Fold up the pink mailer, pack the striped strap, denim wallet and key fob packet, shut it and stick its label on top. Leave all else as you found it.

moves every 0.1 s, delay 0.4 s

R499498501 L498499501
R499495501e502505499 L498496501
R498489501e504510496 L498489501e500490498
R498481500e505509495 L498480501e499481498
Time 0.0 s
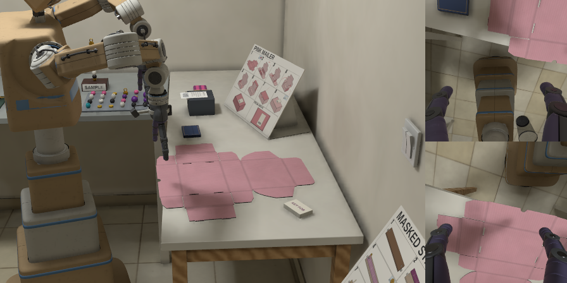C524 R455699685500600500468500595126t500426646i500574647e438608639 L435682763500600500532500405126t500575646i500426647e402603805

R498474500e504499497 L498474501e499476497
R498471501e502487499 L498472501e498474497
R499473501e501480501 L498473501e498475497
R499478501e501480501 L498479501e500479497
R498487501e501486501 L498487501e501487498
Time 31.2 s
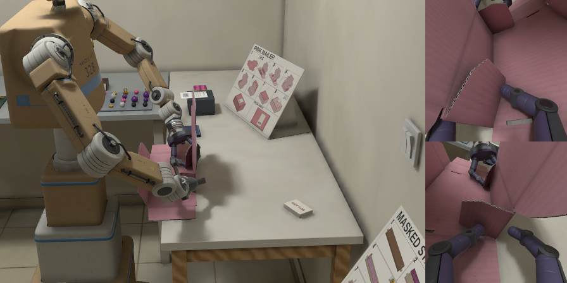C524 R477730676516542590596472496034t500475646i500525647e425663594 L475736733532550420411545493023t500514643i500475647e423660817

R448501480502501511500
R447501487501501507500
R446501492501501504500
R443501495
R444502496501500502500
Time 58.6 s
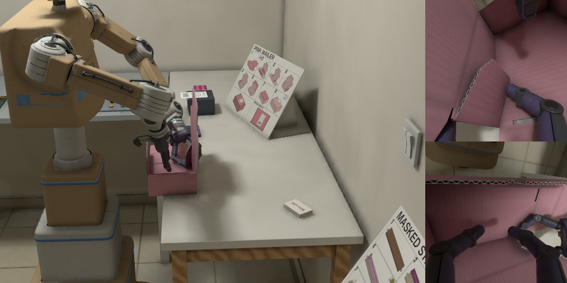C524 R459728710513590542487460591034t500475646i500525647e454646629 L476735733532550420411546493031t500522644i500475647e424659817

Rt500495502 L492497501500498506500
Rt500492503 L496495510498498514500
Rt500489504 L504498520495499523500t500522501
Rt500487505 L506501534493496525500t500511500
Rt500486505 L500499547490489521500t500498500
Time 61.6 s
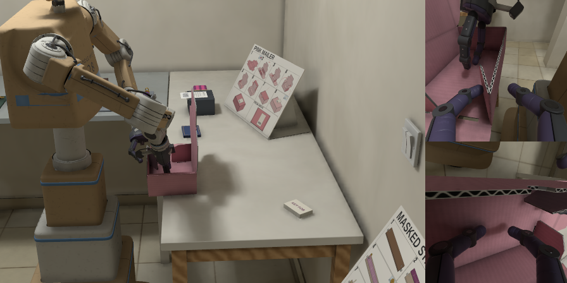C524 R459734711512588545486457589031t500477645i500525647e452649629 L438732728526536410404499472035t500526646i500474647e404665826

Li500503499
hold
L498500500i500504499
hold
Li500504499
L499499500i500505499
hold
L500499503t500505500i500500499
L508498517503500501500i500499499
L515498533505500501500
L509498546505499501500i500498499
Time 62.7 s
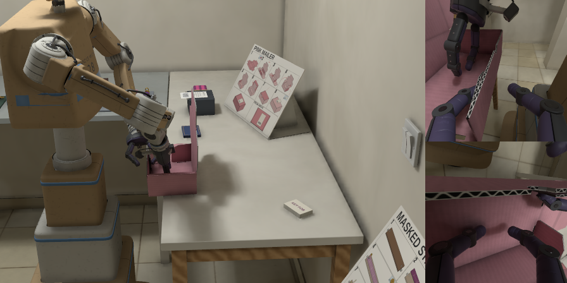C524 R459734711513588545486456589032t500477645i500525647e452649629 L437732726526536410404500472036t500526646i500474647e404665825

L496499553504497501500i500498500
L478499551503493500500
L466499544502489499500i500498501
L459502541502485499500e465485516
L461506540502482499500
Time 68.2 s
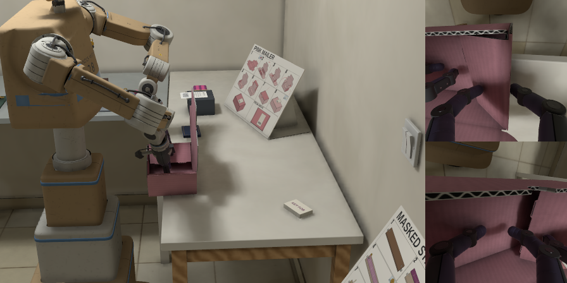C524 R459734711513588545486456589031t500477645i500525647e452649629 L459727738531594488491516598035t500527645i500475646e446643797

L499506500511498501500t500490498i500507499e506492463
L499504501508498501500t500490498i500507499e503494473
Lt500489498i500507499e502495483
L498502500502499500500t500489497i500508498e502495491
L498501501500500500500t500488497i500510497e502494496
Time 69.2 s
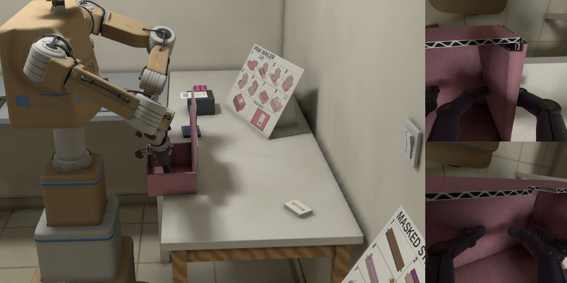C524 R459734712513588546486456589032t500477644i500525647e452649629 L459733739529595511488493599021t500520645i500482645e451638775

L498499502496500500500t500485494i500521492
L498498502497501500500t500485494i500523491
L498498502497501500500t500484493i500525489
L499498502497500500500t500484493i500527488e498503514
L498498503t500483493i500528487e498504512
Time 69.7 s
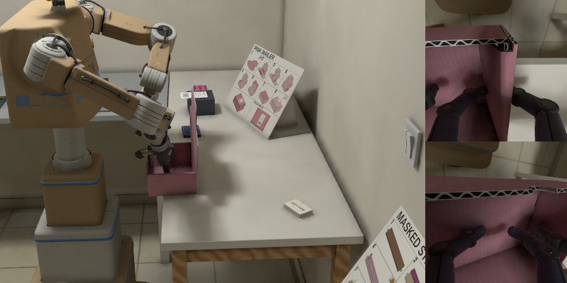C524 R459734711513588546486456589031t500477645i500525647e452649629 L459732740530595505489499599019t500517645i500482645e451637780

L498497503498500500500t500482492i500529486
Lt500482492i500531485
Li500533484
Lt500481491i500533483
Lt500480490i500532483
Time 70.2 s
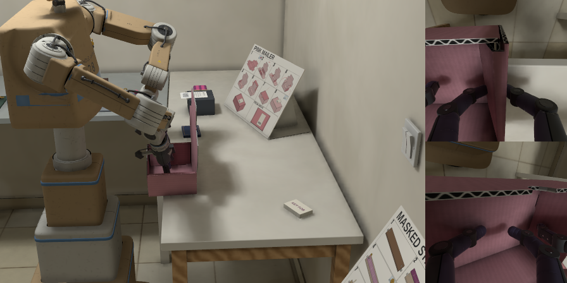C524 R459734711513588546486456589031t500477645i500525647e452649629 L459732741530595500489503599018t500515644i500481646e450638785

L499497500t500478489i500529483
Rt500476504 Lt500478489i500525486
R501501499 L502497500
R506486499 L507497499
R516468499 L516497500t500482491i500524487
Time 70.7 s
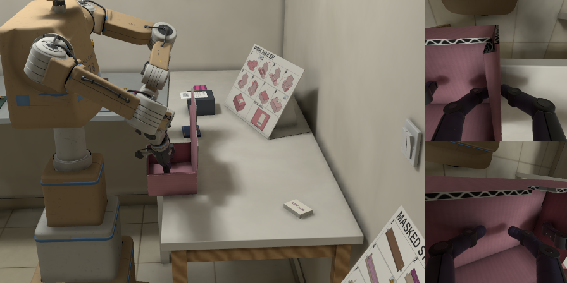C524 R459734711513588545486456589031t500477645i500525647e452649629 L459732741530595500490503599003t500512644i500492643e450638786

R526451499501501500500t500489501 L526497501t500485492i500521489
R531444493501501498500t500512499e513460492 L533498502500501500500t500483491i500522488
R533449479500501496500t500518498 L538499503t500481490i500525486
R530459464500502494500t500517497 L539498502t500480489i500527484
R526468454500503493500t500509498 L537498501t500479489i500528484
R521478460500502493500 L530498501
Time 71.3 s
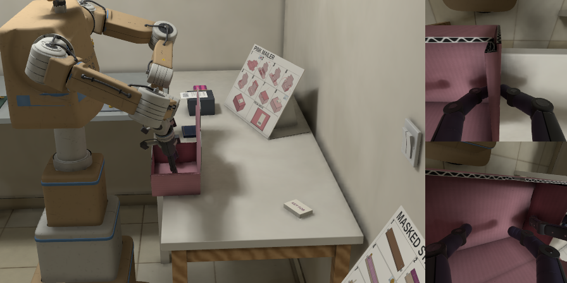C524 R467720711513588546487456589054t500455649i500525647e457638626 L467732741530596500490503599003t500511644i500491644e450636787

R516490479 L521498501500501499500
R511497495 L512498502t500484492i500521490
L504499502t500488495i500515494
Lt500492497i500510497
Li500510496
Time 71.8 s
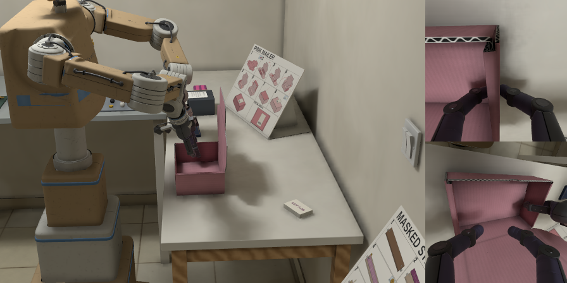C524 R481703694524586546485457589035t500474646i500525647e455627610 L485732743529596500490503599003t500510644i500491644e451635786

Lt500491496
L499499500t500490496i500512495
hold
R499499502
hold
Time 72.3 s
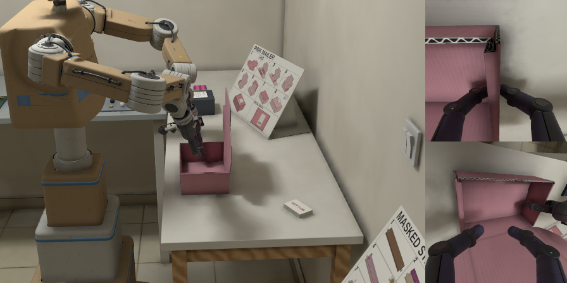C524 R484703693524586545485457589035t500474646i500525647e455627610 L487732743530595499491503600005t500511645i500490645e451634786

hold
hold
Lt500495498i500506498
L499498500t500500499i500501500
L499497500t500502500i500498500
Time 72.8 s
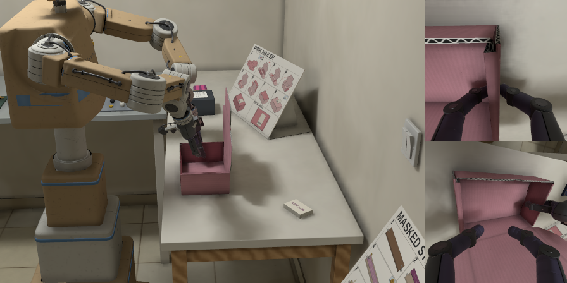C524 R484703694524586545485457589035t500474646i500525647e455627611 L488732743530595499491503600004t500511645i500490645e451635786

L499494500t500504500i500496500
L498479499498501500500t500511500i500489500e503485505
R498498501 L498464497495502499500t500512500i500487500
R498498501 L498457494492503496500t500509501i500490501
L496462492490503494500
L495478490490503492500
L495494489491502492500
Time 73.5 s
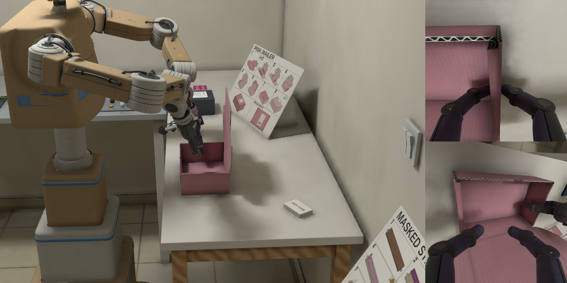C524 R484704694524586545485457589035t500474646i500525647e455628611 L488727742530595497492505600019t500519645i500483646e452629789

L496505492494501495500i500499500
L498508497
L499509500
L499510500
L498510500499500500500t500503501
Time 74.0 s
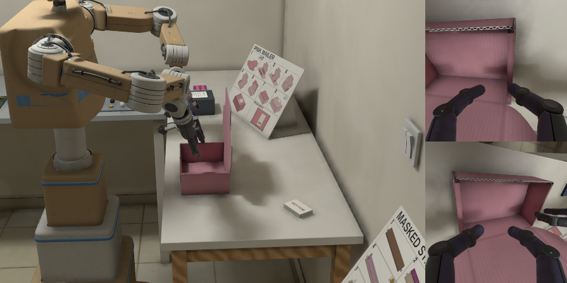C524 R484703694524586545485457589035t500474646i500525647e455628611 L486715737541590482498521598033t500525646i500476646e450628799

L498509499t500505502
Lt500506503
Lt500508504
Lt500509504
Lt500510504
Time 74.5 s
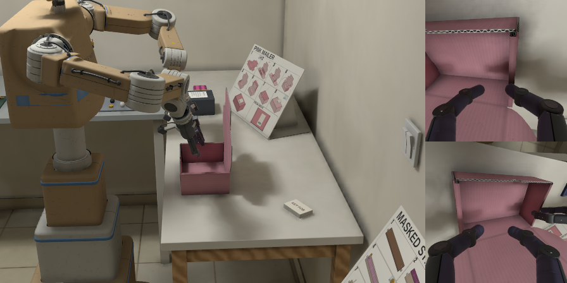C524 R483703694524586545485457589035t500474646i500525647e455628611 L486717738543589482498521598029t500521644i500475646e449629799

Lt500510504
L498499499t500511504
L497487500t500512505
L493473507493502502500e493484525
L486461515486503503500t500501500e482478548
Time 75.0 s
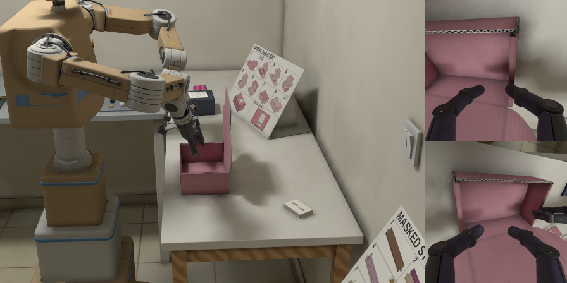C524 R483703694524586545485457589035t500474646i500525647e455628611 L486717737542589482498521598030t500522644i500475646e449629799

L486467515487503503500t500494498e481483545
L492483508e489494523
L497495501t500495498
hold
R500500499
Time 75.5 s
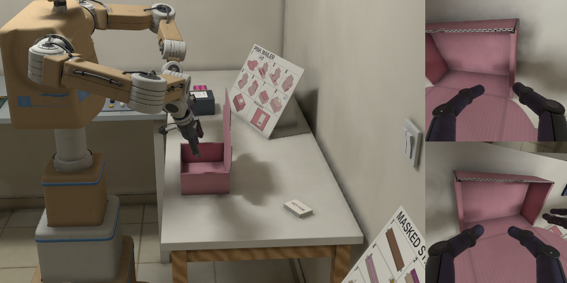C524 R484703694524586545485457589035t500474646i500525647e455627611 L483706740539587471500532595040t500532648i500475646e444622812

R504509497493503496500
R510522494484507490500
R511527494483508489500 L499499501
R507523496490505492500
R503517496495502496500
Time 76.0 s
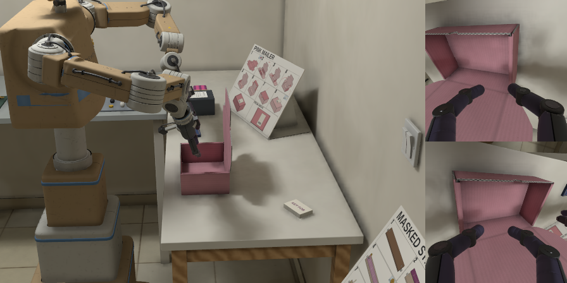C524 R484704694524586545485458589035t500474646i500525647e456628613 L482704741538587468500535594034t500525646i500475646e444622814

R500513497
R498510499
R499509499e500503502
R499507499
R499504498t500496501
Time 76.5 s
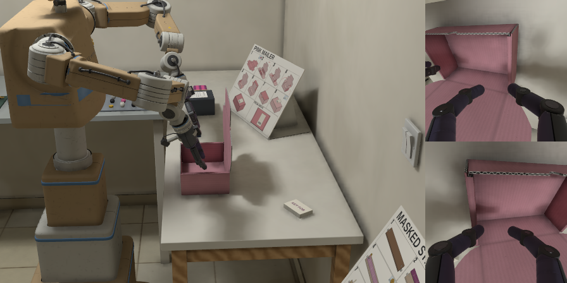C524 R489716691538589526488477597035t500474646i500525647e457632622 L482704742538587467500535594034t500525646i500475646e444622814

hold
hold
hold
hold
Rt500498500
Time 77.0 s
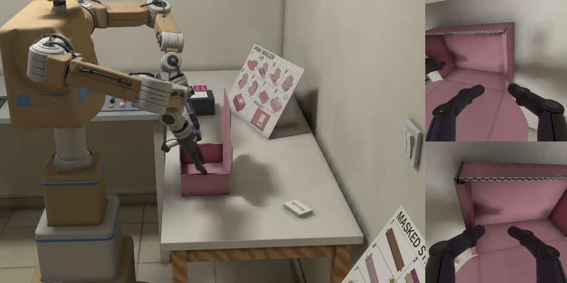C524 R489719691538589525489477597033t500475646i500525647e457633623 L482704742538587467500535594034t500525646i500475646e444622814

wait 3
R499489498500499500500t500499501
R499482497500498500500
R499483493501498500500
R499492489t500501500
R500500490
R499505496
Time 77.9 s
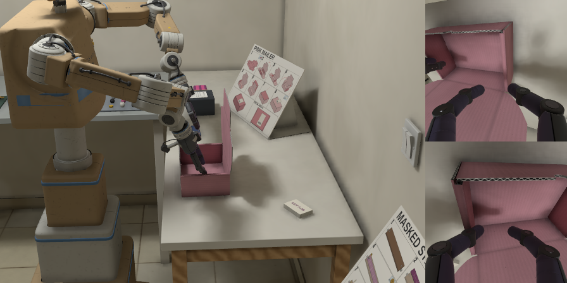C524 R488717691538589526488477597035t500473646i500525647e458631622 L482704742538587467500535594034t500525646i500475646e444622814

R499505499
hold
hold
R499501500
R499503500t500501499
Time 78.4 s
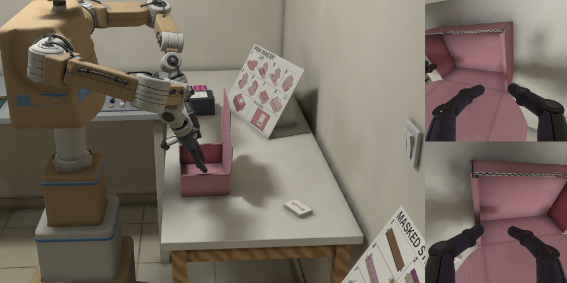C524 R488716687537589527486477596035t500474647i500525647e457631618 L482704741538587467500535594034t500525646i500475646e444622814

R499505500
R498506500
R498507501t500499501
R498509501t500498502
Rt500497502
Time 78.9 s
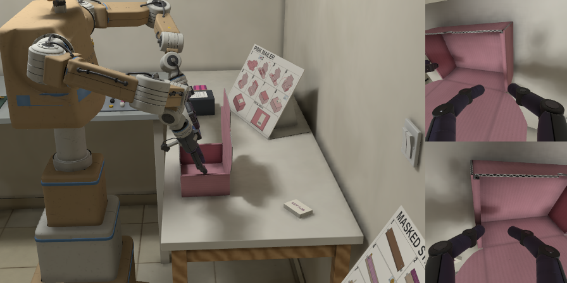C524 R489716687538589526487477596033t500476645i500525647e457632618 L482704741538587467501535594034t500525646i500475646e444622814

Rt500495503
Rt500494503
Rt500493504
R497505502t500492504 Lt500507500i500494500
R497494501t500491504 Lt500518500i500482500
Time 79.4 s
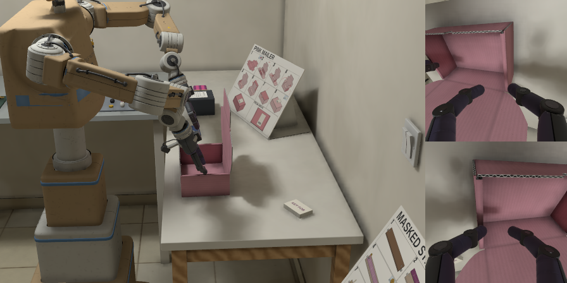C524 R489717687538589526487478597030t500478644i500525647e457632619 L482704741538587468501535594034t500525646i500475646e444622814

R496482499503499502500t500491504 Lt500524500i500476500
R492468490509498503500t500493502
R487462482513497505500t500502499e485482452
R489471484511497504500t500504498e486486463
Rt500505498
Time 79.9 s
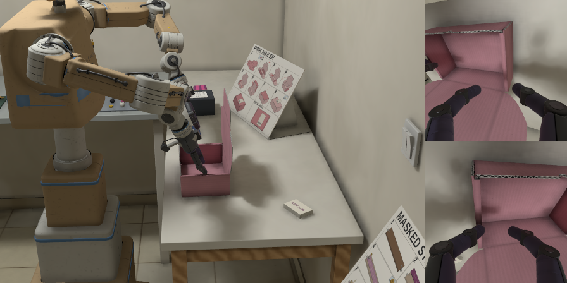C524 R489714687537589527486477596038t500471648i500525647e457630617 L482704742538587467500535594063t500541646i500461647e444622814

hold
R500499501
hold
hold
hold
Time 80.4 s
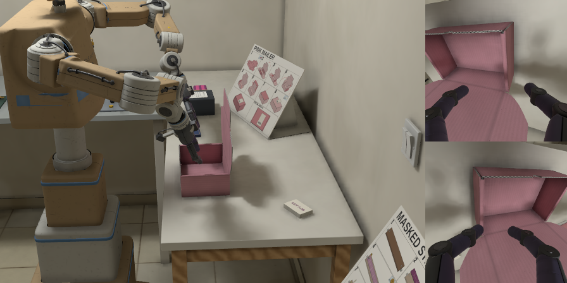C524 R485704682532586539485464592035t500474646i500525647e452625604 L482704741538587468500535594083t500550646i500451646e443622814

hold
hold
B500502499
B500510496
L498498501 B501520492
B501532488
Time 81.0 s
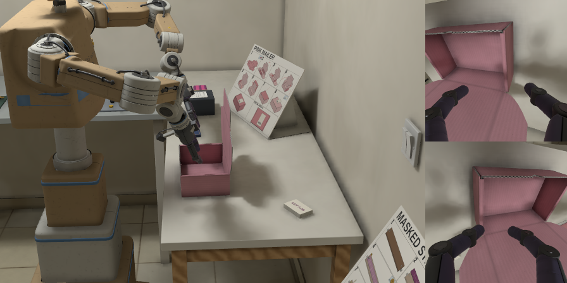C524 R485704682532586539485464592034t500474646i500525647e452625603 L482704741538587468501535594083t500550646i500450646e444622814

B502541484
B502551480
B503558477
B503565474
B504569473
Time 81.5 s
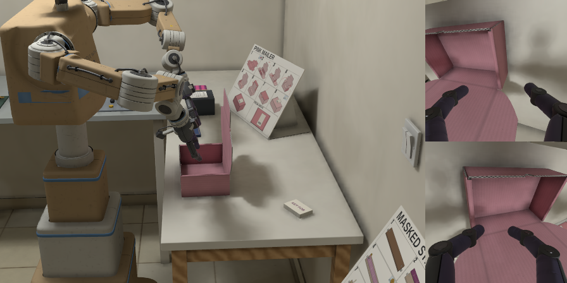C524 R484704690533586538488464592034t500474646i500525647e449625614 L483704750537587466503535594083t500550646i500450646e447621824

B504570473
B504572472
B503569473
L499499500 B503565474
B503562475
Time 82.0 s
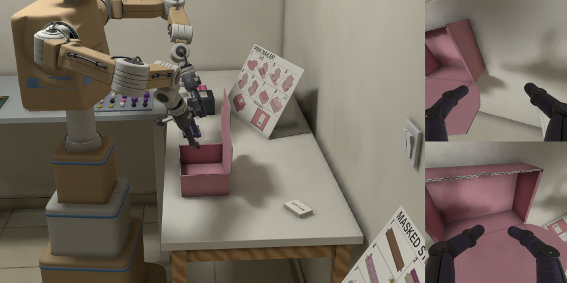C524 R483704714536586535496464593034t500474646i500525647e441625640 L487704773534587463512535593083t500550646i500450646e458621850

B503553479
B502546483
B501535487
L498498498500500500500 B501524490
B501512495
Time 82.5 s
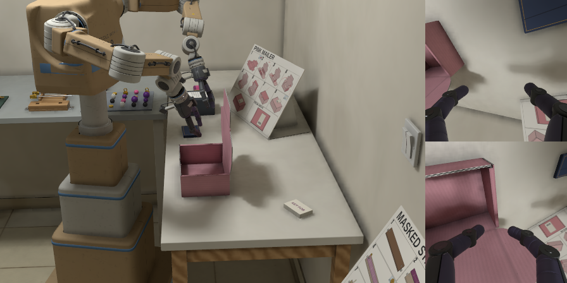C524 R485704738539586532505464593034t500474646i500525647e436625667 L494704796530587460520535591083t500550646i500450646e472622875

hold
hold
hold
hold
hold
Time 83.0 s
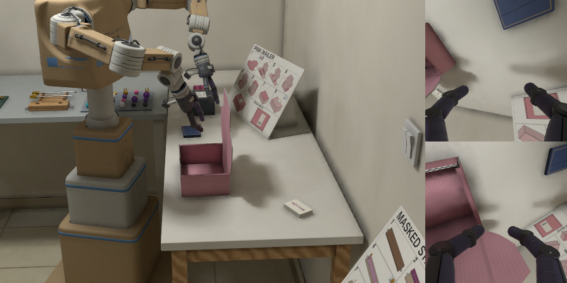C524 R486704745540586531507464593034t500474646i500525647e434625676 L497704803529587459523535591083t500550646i500450646e477621883

hold
hold
L495500522499495503500
L491501544498489507500
L489502556497486509500
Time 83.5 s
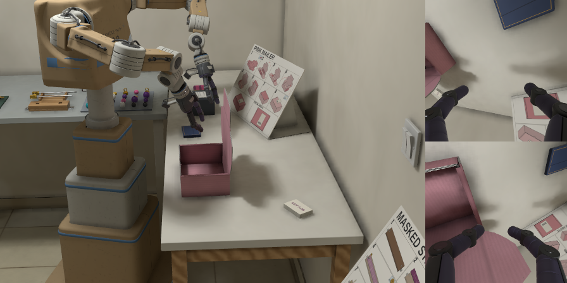C524 R486704745540586531507464593034t500474646i500525647e435625677 L497704804529587459523535591083t500550646i500450646e477622883

L490502554497486509500
L491502552497486509500
L492502549497486510500e471496539
L492502549497485510500e470494534
L492501550497484510500
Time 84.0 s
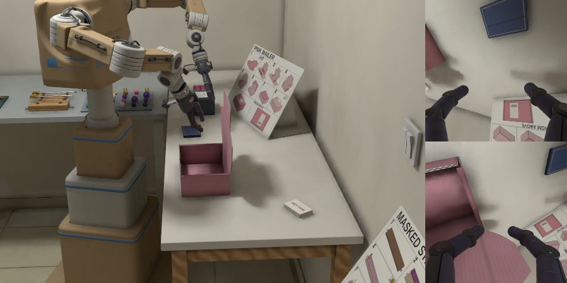C524 R485704745540586531507464593034t500474646i500525647e435625676 L493705823526588461503540592084t500550646i500450646e468622901

L492501550497484510500
L493501551496483511500
L493502550496482511500
L493502550496482512500
L493502550495481512500
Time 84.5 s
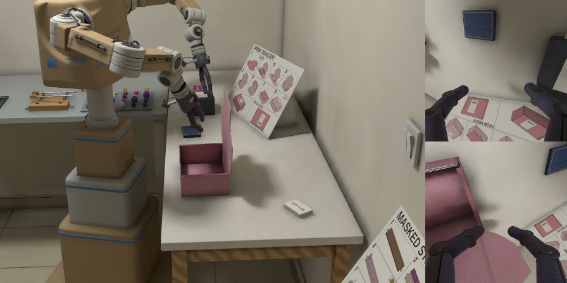C524 R485704745540586531507464593034t500474646i500525647e435625676 L489706848522590462472543586084t500550646i500450646e450620920

L494502550495480512500
L494502548495480512500
L494502549495480513500
L493503550495480514500
L494503550494479514500
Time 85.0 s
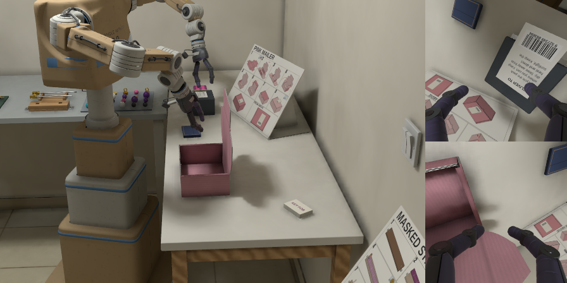C524 R485704745540586531507464593034t500474646i500525647e435625676 L486708875516590460437541566084t500550646i500450646e433619929

L494504549494479514500
L493505549494480514500
L493505550494480514500
L493506549494480515500
L493507548495480515500e535510485
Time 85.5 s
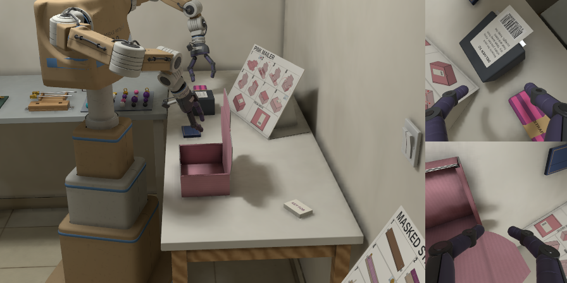C524 R485704745540586531507464593034t500474646i500525647e435625676 L483710900510589455410528534084t500550646i500450646e427619931

L493508547495480515500e543517478
L495504535497486510500e535519479
L498500517e519514487
Le505505495
L498498499
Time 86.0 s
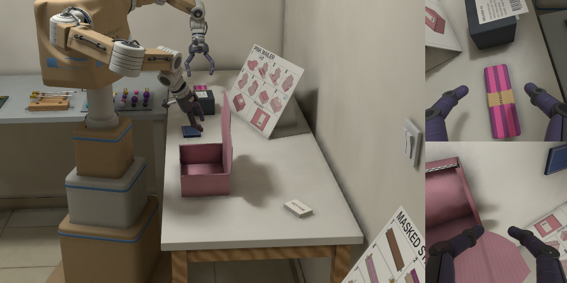C524 R486704745540586531507464593034t500474646i500525647e435625676 L479714925505584446400504498084t500550646i500450646e440624926

L498498499500500500500
hold
L499499499
hold
hold
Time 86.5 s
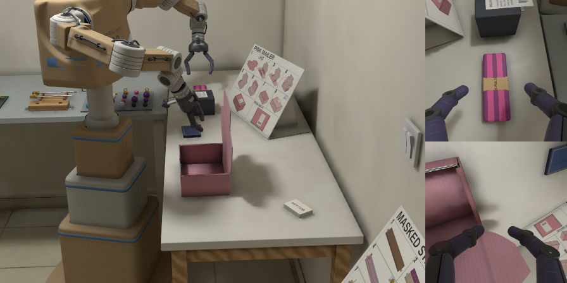C524 R485704745540586531507464593034t500474646i500525647e435625676 L478715930505584446400500492084t500550646i500450646e444627923

L499507497
L500521495500499500500
L500530494
L500531494
L501528494
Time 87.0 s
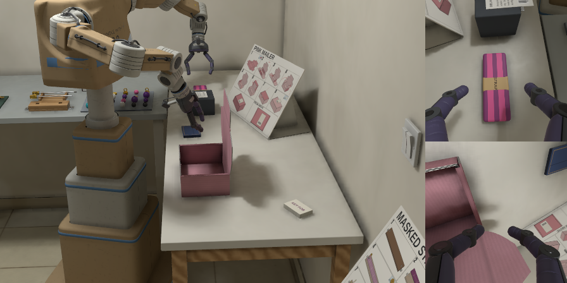C524 R485704745540586531507464593034t500474646i500525647e435625676 L479716930504584446400500492084t500550646i500450646e445628923

L500527494501499499500
L499522494
L499518495
L499510497
hold
